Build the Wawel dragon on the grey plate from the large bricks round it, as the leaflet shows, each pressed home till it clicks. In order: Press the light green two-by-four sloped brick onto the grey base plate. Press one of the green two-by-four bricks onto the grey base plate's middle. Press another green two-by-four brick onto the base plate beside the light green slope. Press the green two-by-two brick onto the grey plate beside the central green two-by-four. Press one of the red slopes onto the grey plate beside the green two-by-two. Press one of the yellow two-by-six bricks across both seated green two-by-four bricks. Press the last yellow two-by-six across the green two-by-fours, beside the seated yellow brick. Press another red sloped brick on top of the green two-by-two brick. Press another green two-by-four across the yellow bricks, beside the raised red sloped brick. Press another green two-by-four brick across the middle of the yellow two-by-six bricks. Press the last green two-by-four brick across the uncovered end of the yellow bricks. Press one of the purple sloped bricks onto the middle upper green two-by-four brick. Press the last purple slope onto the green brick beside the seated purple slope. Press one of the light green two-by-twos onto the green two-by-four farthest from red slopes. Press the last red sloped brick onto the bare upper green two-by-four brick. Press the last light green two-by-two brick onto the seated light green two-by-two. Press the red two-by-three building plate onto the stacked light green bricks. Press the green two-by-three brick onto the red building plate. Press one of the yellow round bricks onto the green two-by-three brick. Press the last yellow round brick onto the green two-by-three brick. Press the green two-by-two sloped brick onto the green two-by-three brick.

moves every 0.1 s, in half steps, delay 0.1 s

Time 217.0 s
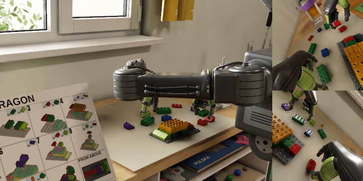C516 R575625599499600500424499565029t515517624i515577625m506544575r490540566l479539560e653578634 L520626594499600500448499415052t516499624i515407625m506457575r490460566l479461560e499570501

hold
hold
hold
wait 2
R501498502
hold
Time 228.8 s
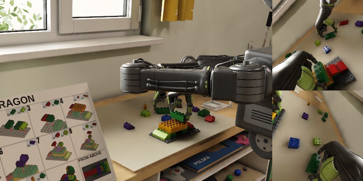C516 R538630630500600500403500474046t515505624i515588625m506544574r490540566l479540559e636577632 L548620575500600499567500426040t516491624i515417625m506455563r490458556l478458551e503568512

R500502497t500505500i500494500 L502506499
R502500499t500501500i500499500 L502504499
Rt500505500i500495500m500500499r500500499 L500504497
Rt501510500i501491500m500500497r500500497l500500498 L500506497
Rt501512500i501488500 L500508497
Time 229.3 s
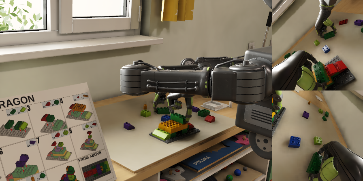C516 R538632630500600500403500474040t515508624i515584625m506544574r490540566l479539559e635578632 L548622576499600500566501425039t516491624i515417625m506455563r490458556l478458551e503570512

Rm500500497r500500497l501500497 L500506497t500488500r500499499
Rt501512499i501487499m500500497r500500497 L500504497
Rm500500497l501501498
Rt500512499m500500497r500500497l500500498
Rm500500497l500500498
hold
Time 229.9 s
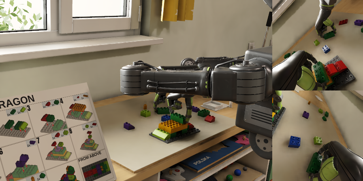C516 R538632630500600500403500474039t515509624i515583625m506544568r490540560l479540555e635578632 L548622576499600500566501425040t516491624i515418625m506455563r490457556l478458551e503570512

Rm500500497r500501497l500501498 L500504497
L500498497
L500492497
Rm500501498r500501499l500501498 L500492497
L500492497502500499500
L502498499
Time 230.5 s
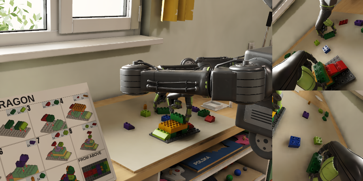C516 R538632630500600500403500474039t515509624i515583625m507544564r490541557l478541552e636578632 L548621575499600500566500425040t515491625i515418625m506455563r490457556l478458551e503569512

Rr499501499 L502504499
L502506499
L500504500
L500506500
L500508497
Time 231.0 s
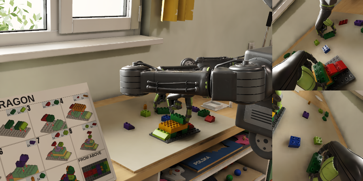C516 R538632630500600500403500474039t515509624i515583625m507545563r490542556l478542551e636578632 L548622575500600500566500425040t515491625i515418625m506455563r490457556l478458551e503570512

L500506497
L500504497
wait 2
L502502499t500494500i500506500
L502500499t499500500i500501500
L500490497t500502500i500498500e497486500
L500478497t500504500i500496500
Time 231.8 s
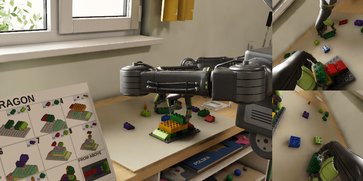C516 R538632630500600500403500474040t515509624i515583625m507545563r489542556l478542551e635578632 L548621575500600500566500425042t515493625i515416625m506455563r490457556l478458551e503569512

L503464497496500495500t500507500i500491500m500501503r500501502l500501501
L509460492489500491500m500500506r500502506l501503503
L529470467488500489500t500503500m500500506r500501504l501502505
L551484446488500489500i500499500m500500506r500503504
L540500458t500499500m500501505r500501505l500500502
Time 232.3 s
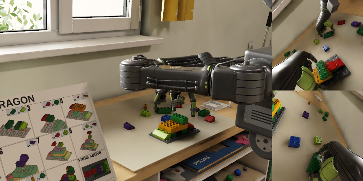C516 R538632630500600500403500474040t515509624i515583625m507545563r489542556l478542551e636578632 L553614571506600494566491425052t515499625i515408625m506456569r490459560l479461555e502565512

L515510484496500498500m500501504l500500502
L502512496m500500503
L500512500r500500502l500500502
L500520500r500500501
L502526499l501500502e502512499
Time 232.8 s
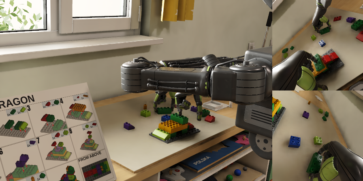C516 R538632630500600500403500474040t515509624i515583625m507545563r489542556l478542551e636578632 L556617567508599491566488426051t515498625i515408625m506456574r490460565l478461558e503568514

L500536494e503516497
L498544494e499522493
L499544493e502524496
L501538492i502496501e499516496
L501520492i503496501
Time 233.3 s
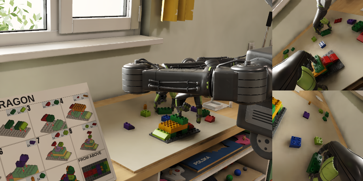C516 R538632629500600500403500474040t515509624i515583625m507545563r489542556l478542551e635578632 L556619568504600497566495425050t515498625i513410625m506456574r490460566l479461559e503569514

L501500492i504496501
L500484494
L500472497
L502476499
Rt502513499 Li499501500
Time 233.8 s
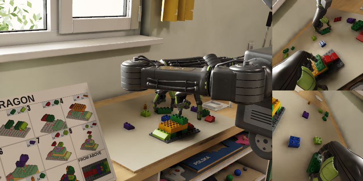C516 R538632630500600500403500474040t515509624i515583625m507545563r489542556l478542551e635578632 L556615567507599491566489426052t515498625i517406626m506456574r490460566l479461559e503566514

Li498502500
hold
L499496498500498500500t500501500i499500500
L484492500501494502500
L467488502504490502500
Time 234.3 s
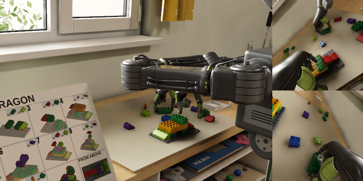C516 R538632630500600500403500474040t516509624i515583625m507545563r489542556l478542551e636578632 L556614567508599491567488426052t515499625i515407626m506456574r490460566l479461559e503566514

R500498497 L443490507505482503500
R500496497 L420496511507476505500
R500486497 L397502515507468505500e481498448
R501474492502502499500t500512499 L381506518510462505500e483498446
R500464476500512500500e507472508 L375506517511460506500e487502451
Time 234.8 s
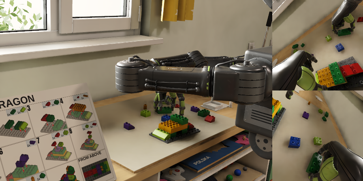C516 R538630629500600500403500474039t516509624i515583625m507545563r489542556l478542551e636577632 L536614571506600497581494442052t515499625i515407626m506456574r490460566l479461559e499565504

R503460458500524500500e511468509 L375508517512460505500e492508457
R505454435501536502500 L375508517512460505500e493506467
R506454415500544500500 L377510519512462505500
R507458404499548498500 L377512519514462504500
R505460401500552500500 L377512519515462503500
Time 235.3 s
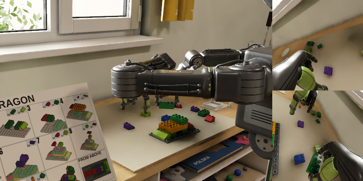C516 R539620614500600500400500503040t516509624i515583625m507545563r489542556l478542551e637569634 L502617576501600509597502475052t515499625i515407626m506456574r490460566l479461559e497566495

R505462401500556500500 L377512519515462503500
R506464400500556500500 L377514519515460503500e504510517
R506468400500556500500 L378514521515460503500e507508526
R506474400500556500500 L379516522515462503500e510508539
R506480408500550500500 L384518521517464501500
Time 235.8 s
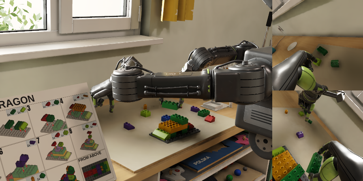C516 R540611587500600501414500550040t516509624i515583625m507545563r489542556l478542551e621566629 L468621582494598521599504511052t515499625i515407626m506456574r490460566l479461559e498569497

R506486421500542500500t499513499 L391518520517466501500
R507498441499532498500e437486454 L409518517514470501500
R506508458499524498500 L429514516511476501500
R506514479e476488478 L452514512508484501500
R505518493 L472512511506490500500
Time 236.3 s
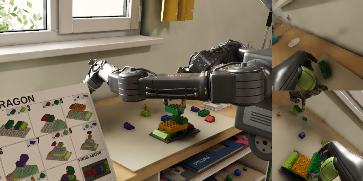C516 R541610570500600500433500575039t514509624i515583625m507545563r489542556l478542551e601563616 L441626586487595530593501537052t515499625i515407626m506456574r490460566l479461559e502573510

R501514502500500500500 L491506508
R503510500
R502502499 L503496500501500502500
hold
Rt502512500
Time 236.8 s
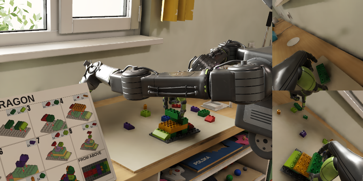C516 R541613570500600500434500575039t514509624i515583625m507545563r489542556l478542551e600563616 L438628587486594531592500540052t515499625i515407626m506456574r490460566l479461559e505573515

hold
hold
hold
R504498502 L506496500
hold
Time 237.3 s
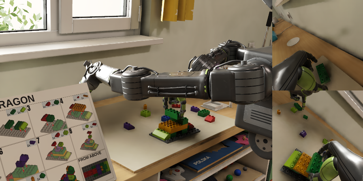C516 R541613570500600500434500575040t516509624i515583625m507545563r489542556l478542551e600563616 L438628587486594531592500540052t515499625i515407626m506456574r490460566l479461559e505574515

hold
L503496500
Rt500513499
hold
L498498501
R503500497498500501500 L493502504
R503506497497498503500 L491510505
R503514500 L497520503
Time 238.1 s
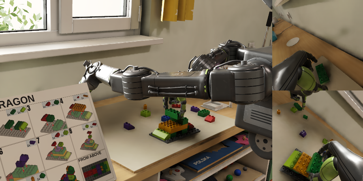C516 R542614570500600500434500575040t515509624i515583625m507545563r489542556l478542551e601564616 L438628588486594531592500540052t515499625i515407626m506456574r490460566l479461559e505574516

R504518502 L503524500
R504518502 L503522500
R503514500 L502516499
R503512500
R503508500
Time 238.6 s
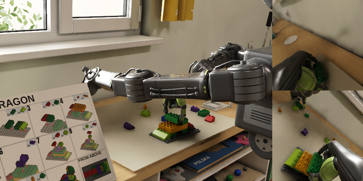C516 R542618571499600499433500574040t515509624i515583625m507545563r489542556l478542551e602567616 L437634589486594531592500540052t515499625i515407626m506456574r490460566l479461559e508576519

R503506500 L504496499
R503506500
R503506500
L502498499
hold
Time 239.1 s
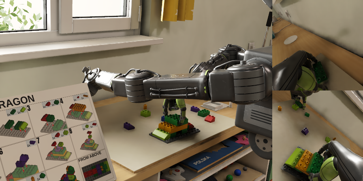C516 R542620571499600499433500574040t515509624i515583625m507545563r489542556l478542551e602568616 L437634588486594531592500540052t515499625i515407626m506456574r490460566l479461559e508577519

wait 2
R504500499t500506500i501494500
R504498499t500501500i500500501
R503488500t500498500i500502500
R502476499t500496500i500504500
R503464497495500497500t500492500i500508499m500499503r500499502l500499501
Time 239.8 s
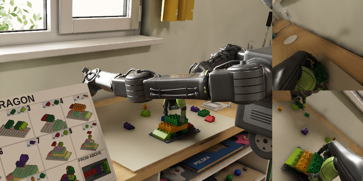C516 R542619571499600499433500574042t515507624i515585626m507545563r489542556l478542551e602568616 L437635589486594531592500540052t515499625i515407626m506456574r490460566l479461559e508577519

R509460492489500491500m500500506r501497503l501498505
R529470470490502488500t500496500i500504500m500500506r500498506l500499504e493468498
R549484447491502489500m500500506r500499504l501498504e484450487 Le501498504
R539500456493500492500t500501500m500499505r500500503l501499504e487458488
R515508484497500497500m500499504r500500502l501499504e495474494
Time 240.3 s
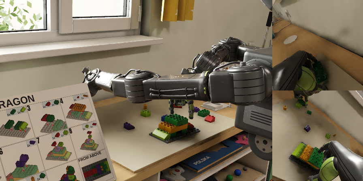C516 R549612563507599491434511574052t515501624i515592625m507544570r490540562l478539556e600560615 L437634588486594531592500540052t515499625i515407626m506456574r490460566l479461559e507577519

R504514499m500500503r500500502
R501512502r500500502
R503518500r500500502l500500501
R503526500r500500502
R504536499
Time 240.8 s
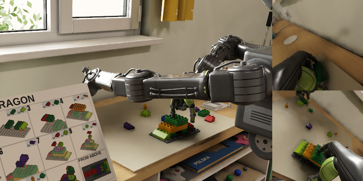C516 R549616562507599491434511574051t515502624i515592625m506544574r490540565l479539559e599558615 L437634589486594531592500540052t515499625i515407626m506456574r490460566l479461559e507576519

R506544500
R508542501
R508536501i503503501
R508518501
R507498499i503503501
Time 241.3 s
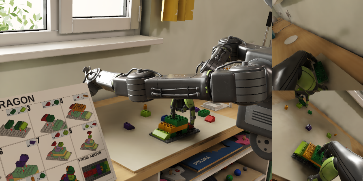C516 R549617562503600495434506575051t515502624i514591625m506544574r490540566l479539559e599559614 L437634588486594532592500540052t515499625i515407626m506456574r490460566l479461559e508577519

R506482500
R503472500
R504474499
Ri499499500
hold
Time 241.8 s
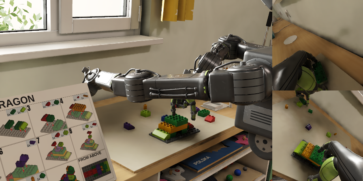C516 R550613562508599491434512574052t516502624i516593626m506544574r490540566l479539559e599557615 L437634589486594531592500540052t515499625i515407626m506456574r490460566l479461559e507577519

hold
Lt500496500i500503500
hold
Lt500496500i500503500
Lt500496500i500503500
Lt500496500i500503500
Lt500496500i500503500
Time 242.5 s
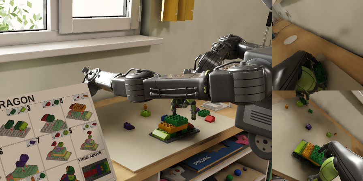C516 R550613562508599491434512574051t515502624i515592626m506544574r490540566l479539559e599557615 L437634588486594531592500540044t515493625i515412626m506456574r490460566l479461559e507576519

Lt500497500i500503500
Lt500497500i500503500
Lt500497500i500504500
Lt500501500i500499500
Lt500497500i500504500m500500499
Lt501492500i501508500m500500497r500500497l500500498
R501498502t500506500i500495500 L504494499t501489499i501511499
R506492513t500512500i500489500 L504482499m500500497r500500497l501500497
R512488529501498502500t500512500i500489500e524486519 L509468498500502500500t501488499i501511499m500500497r500500497
R520492548t500511500i500489500 L527456495500508500500m500500497r500500497l501499498
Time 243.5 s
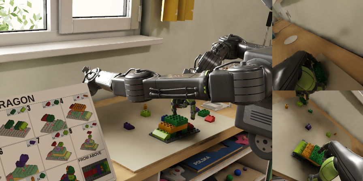C516 R550612564508599491434512574040t515509624i515585626m506544574r490540566l479539559e602556617 L437632588486594531592500540039t515490624i515416625m506456571r490460563l479461557e506575517

R527498569501496502500t500510500i500489500 L551452488500518500500t500488499m500500497r500500497l500500498
R530502585503496503500t500501500i500497500 L571452481500526500500m500500497r500500497l500500498e465480414
R533508593504496505500i500498500 L590458476500532500500e470484410
R536512601504496505500t500502500i500497500 L604464474500538500500m500500497r500499498l500499498e477488409
R540514605503494503500 L617470471500542500500e482490415
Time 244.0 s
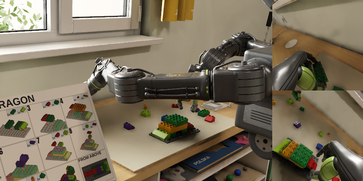C516 R556612582506600493432509572028t515517625i515576626m507544574r490540566l479539559e618555628 L451622585491594533597501523038t515489624i515416625m506456567r491460559l479461554e499572500

R540514611503494503500t500505500 L624470470500546500500e488488418
R540516611504496505500t500506499i500492499 L627474470499548498500m500499498r499499499l500499499e494492431
R539516609504496505500t500502500i500499500 L626478471499546498500e497490442
R539518609505494503500 L624482470499546498500e500490450
R539520606505494503500 L624484470499548498500t501489499r500499499l500499499e501492455
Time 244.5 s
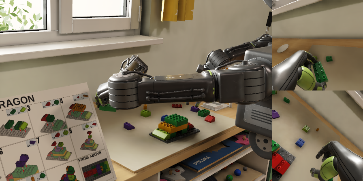C516 R566617611503600496428505569018t516523624i515568625m507544574r490540566l479539559e648558636 L483615577505594534599501484039t515489624i515416625m506455563r490459557l479459552e496569480

R538522602503496503500 L627486470499548498500e501494462
R530520587503496503500 L626488471500546500500e502498472
R526520573 L626490471500546500500r500498499e502496480
R517518551503498503500 L616494472499544498500
R512514532 L603496475499540498500
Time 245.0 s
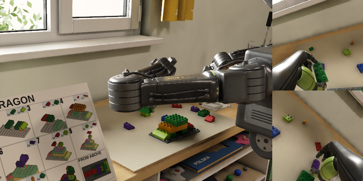C516 R574623636501600499425501566020t515522624i515571626m507544574r490540566l479539559e667560635 L517612569518594529583501445039t515490624i515416625m506455563r490458556l478458551e496568471

R507510515 L581500481500532497500
L561504485499522498500
R500498500 L536510490500512500500
L516516497500506500500
L504516499
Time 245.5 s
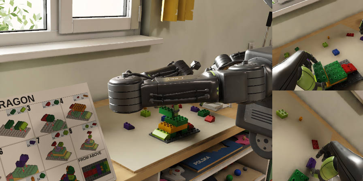C516 R576625641500600499425500566020t515522624i515571626m507544574r490540566l479539559e670561634 L536613564525594523567500426039t515490624i515416625m506455563r490457556l478458551e497569471

L499510498
L499504498
hold
hold
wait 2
R500498497 L500498497
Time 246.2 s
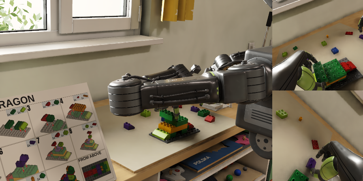C516 R576625641500600499425500566020t515522624i515571626m507544574r490540566l479539559e670561634 L537615564525594523566500425039t515490624i515416625m506455563r490457556l478458551e497570471

R499498496 L499498496
hold
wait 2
L500502500
L498506501500500497500
L500512500
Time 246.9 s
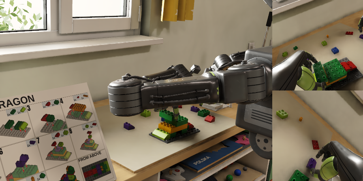C516 R576625641500600499425500566020t515522624i515571626m507544574r490540566l479539559e670561634 L536616564525594523566500425039t515490624i515416625m506455563r490457556l478458551e497571471

L500518500
L503520500
L503518500
L503514500
L502510499
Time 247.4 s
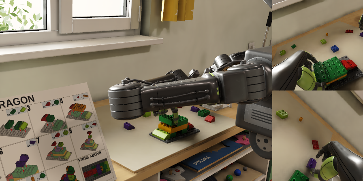C516 R576625641500600499425500566020t515522624i515571626m507544574r490540566l479539559e670561634 L536620564527594523566499425039t515490624i515416625m506455563r490457556l478458551e497573471

L500506500t502488500i500512500
L499504498
L502506499e498496501
R500498500 L502508499
hold
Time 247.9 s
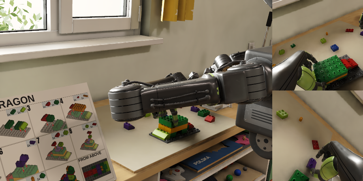C516 R576625641500600499425500566020t515522624i515571626m507544574r490540566l479539559e670562634 L536622564527594523566499425039t516490625i515416626m506455563r490457556l478458551e497574471

hold
L500504497
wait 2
Lt500491499i500508499
L502500499t500497500i500503500
L502490499t500501500i500499500
L500478497t500503500i500497500
L502466496495502497500t500505500i500495500
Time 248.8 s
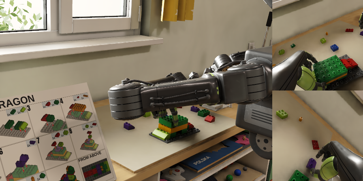C516 R576625641500600499425500566020t515522624i515571626m507544574r490540566l479539559e670562634 L537622564527594522566499425041t515491625i515415626m506455563r490457556l478458551e497573471

L506460495489504494500t500508500i500493500m500501505r500502504l501502502
L515470490484504503500t500506500i500495500m500502507r500501503l500501503
L524484485478502514500t500503500i500498500m500502508r500502507l501502506
L530492482474502519500m500500506r500501504l500501504
L528492481476502521500m500499504
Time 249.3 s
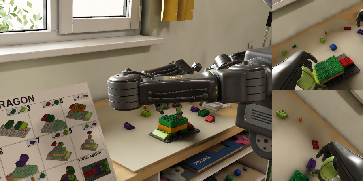C516 R576625641500600499425500566020t515522624i515571626m507544574r490540566l479539559e670562634 L539615562525596511565492424051t515498625i515408626m506457570r490458560l478460554e496568477

L528492481476502521500r500500502l500500502
L527494482477500520500e506472577
Re500498500 L518502487486500512500m500500501r500500502
L508510493r500500502l500500501
L500512497l500500501
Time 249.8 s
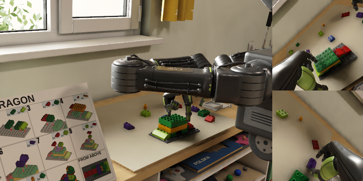C516 R576626641500600499425500566020t515522624i515571626m507544574r490540566l479539559e670562634 L545614557508599492566488426051t515498625i515408626m506456574r490459564l478460558e497562495

L497516497r500501501
L499518498500500500500r500501501
L502526499
L500536497
L502544496l501501501
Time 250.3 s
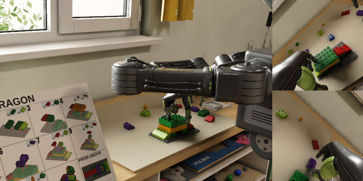C516 R576625641499600499425500566020t515522624i515571626m507544574r490540566l479539559e669561635 L545618557507599493566490425051t515498625i514409625m506456574r490460566l478460559e497564495

L500542494i503497500
L500538494i504495501
L502518493i504495501
L502498493
L502484496i504496500
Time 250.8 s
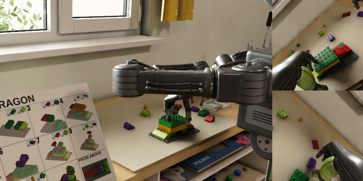C516 R576625640499600500425500566020t515522624i515571626m507544574r490540566l479539559e669561634 L545618557505600496566494425050t515498625i514409625m506456574r490460566l479461560e497566495

L502472499
L503476497i501499500
L502488496i499502500
Li498502500
Li498502500
